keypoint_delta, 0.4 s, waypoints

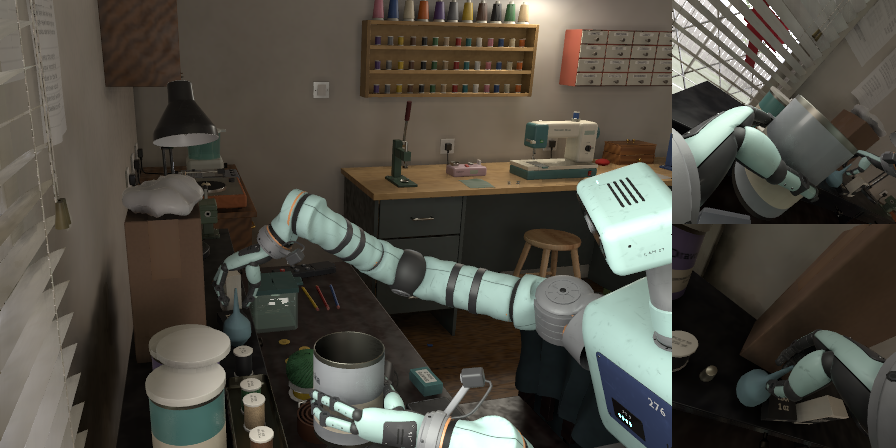R -172 453 993, -14 99 0, -99 -14 2, 23, tips 13 22 104, 18 57 105, 3 57 105. L 26 440 691, -45 0 89, 89 1 45, 81, tips 13 12 103, 17 -88 104, 3 -86 106. Camera 539, 1 29 96, 100 -2 0

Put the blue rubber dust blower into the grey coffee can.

R500500500490498500510501500t500505500i500494500m500494500 L500500500492499496508500504t500472503i499525504m501519500
